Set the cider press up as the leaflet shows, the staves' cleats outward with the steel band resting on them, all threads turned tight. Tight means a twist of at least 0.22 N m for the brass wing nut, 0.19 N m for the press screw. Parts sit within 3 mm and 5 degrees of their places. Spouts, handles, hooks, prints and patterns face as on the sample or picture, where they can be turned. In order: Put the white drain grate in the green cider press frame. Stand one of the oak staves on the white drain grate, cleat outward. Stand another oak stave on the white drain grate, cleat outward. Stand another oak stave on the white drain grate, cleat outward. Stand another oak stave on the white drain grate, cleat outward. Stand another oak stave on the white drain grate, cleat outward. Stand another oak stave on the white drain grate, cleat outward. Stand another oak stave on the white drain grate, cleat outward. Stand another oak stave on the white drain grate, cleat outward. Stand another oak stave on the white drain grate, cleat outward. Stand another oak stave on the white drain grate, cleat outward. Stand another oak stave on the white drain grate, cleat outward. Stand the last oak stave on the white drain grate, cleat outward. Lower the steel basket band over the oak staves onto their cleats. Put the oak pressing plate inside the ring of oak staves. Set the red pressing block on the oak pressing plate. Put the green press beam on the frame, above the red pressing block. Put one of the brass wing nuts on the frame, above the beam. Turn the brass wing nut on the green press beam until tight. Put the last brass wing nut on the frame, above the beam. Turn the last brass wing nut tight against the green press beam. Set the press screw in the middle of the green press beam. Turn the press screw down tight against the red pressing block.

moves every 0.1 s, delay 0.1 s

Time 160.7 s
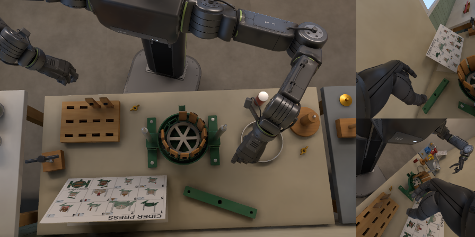C578 R409729329490598480598513514027t512520605i520559605m505559605r492533556l482533550e344689386 L543724270494599491556511582032t513491604i513430606m505464562r491466556l482468550e595711352

R499551501499447501500e506501463
R499552501499447501500e507504460
R500552500499447501500e509506457
R500552500499447501500e512508455
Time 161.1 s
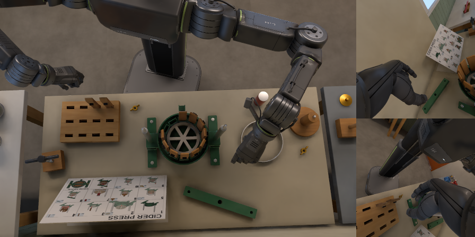C578 R409746328502597478573514566027t512520605i520559605m505559605r492533556l482533550e346690374 L543724270494599491556511582032t513491604i513430606m505464562r491466556l482468550e595711352

R500552500498447501500e515506455
R500553500498447501500e519502454
R499555501498452501500e521502456
R499556501499459501500e520508460
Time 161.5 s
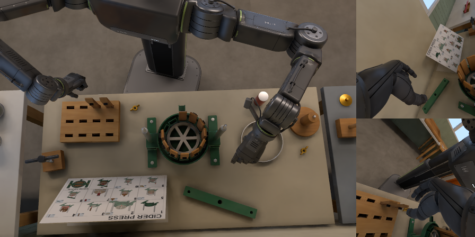C578 R409763328514597481524516596027t512520605i520559605m505559605r492533556l482533550e352692359 L543724270494599491556511582032t513491604i513430606m505464562r491466556l482468550e595711352

R499553501499472500500e515513470
R499546501
R500531501
hold
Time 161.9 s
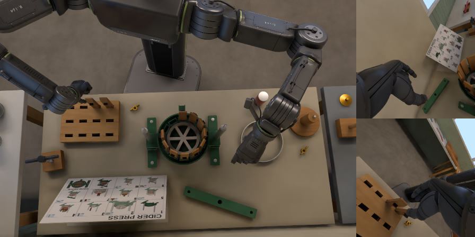C578 R409779328519597485494516598027t512520605i520559605m505559605r492533556l482533550e356697351 L544724270494599492556510582032t513491604i513430606m505464562r491466556l482468550e595711352

hold
hold
hold
R499509501
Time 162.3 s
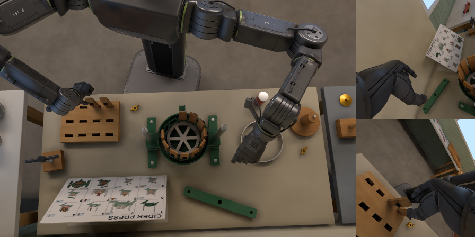C578 R409782328519597485493517598027t512520605i520559605m505559605r492533556l482533550e356697350 L544724270494599492556511582032t513491604i513430606m505464562r491466556l482468550e595711352

R499517501
R499525501
R499527501
R499527501
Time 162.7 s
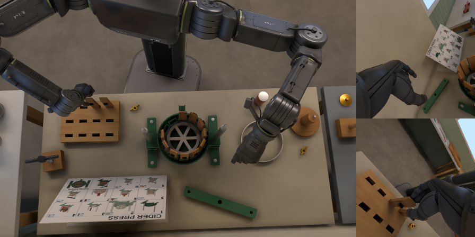C578 R409788328519597485493517598027t512520605i520559605m505559605r492533556l482533550e357701349 L544724270494599492556511582032t513491604i513430606m505464562r491466556l482468550e595711352

R500524502
R500517501
hold
hold
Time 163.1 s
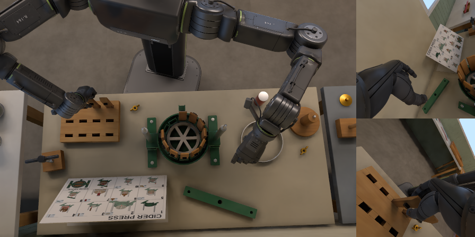C578 R409794328519597485493517598027t512520605i520559605m505559605r492533556l482533550e357705347 L544724270494599492556510582032t513491604i513430606m505464562r491466556l482468550e595711352

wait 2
Rt501506500i498498500m499498500
Rt501508499i499495499m499495498
Rt501510498
Rt501510498i500495499m499495499
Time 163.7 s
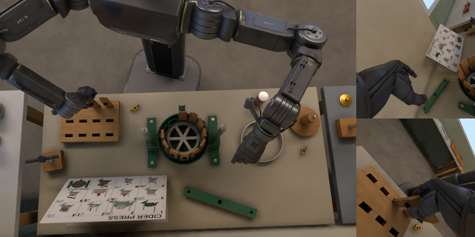C578 R409794328519597485493517598019t513525604i518556605m504556604r492533556l482533550e357705347 L544724270494599492556511582032t513491604i513430606m505464562r491466556l482468550e595711352

Rt501510497i500495498m499495498
Rt501508498i500495499
Rt501509497m500496498
Rt500510497i500495499m500496498
